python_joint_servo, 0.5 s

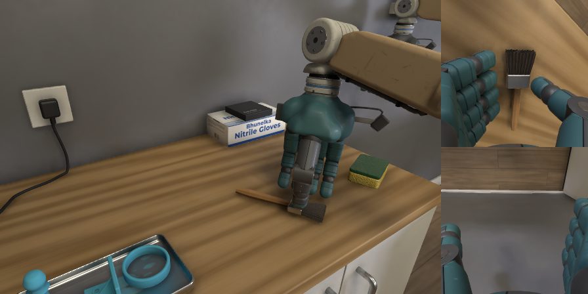R joints 51 12 45 14 -95 -85, 662 -241 87, 0 0 -100, 0 100 0, 156, tips 0 -96 181, 43 93 184, 14 93 184, -14 93 184, -43 93 184. L joints 4 39 97 -151 105 129, 382 505 45, -10 19 -98, -57 79 21, 49, tips 0 38 180, 43 -36 183, 14 -36 183, -14 -36 183, -43 -36 183. Torso joints 690. Camera 54 899 369, 76 -48 -44, -53 -85 0
right.servo_j([0.885, 0.205, 0.791, 0.239, -1.649, -1.475])
right.gripper.move(0.156)
right.move_thumb(0.000, -0.096, 0.181)
right.move_index(0.043, 0.093, 0.184)
right.move_middle(0.014, 0.093, 0.184)
right.move_ring(-0.014, 0.093, 0.184)
right.move_little(-0.043, 0.093, 0.184)
left.servo_j([0.066, 0.682, 1.694, -2.639, 1.836, 2.254])
left.gripper.move(0.049)
left.move_thumb(0.000, 0.038, 0.180)
left.move_index(0.043, -0.036, 0.183)
left.move_middle(0.014, -0.036, 0.183)
left.move_ring(-0.014, -0.036, 0.183)
left.move_little(-0.043, -0.036, 0.183)
torso.move(0.690)

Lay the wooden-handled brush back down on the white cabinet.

right.servo_j([0.884, 0.206, 0.792, 0.239, -1.650, -1.476])
left.servo_j([-0.016, 1.046, 1.913, -2.128, 1.770, 2.476])
left.gripper.move(0.094)
left.move_thumb(0.000, 0.062, 0.180)
left.move_index(0.043, -0.058, 0.183)
left.move_middle(0.014, -0.058, 0.183)
left.move_ring(-0.014, -0.058, 0.183)
left.move_little(-0.043, -0.058, 0.183)
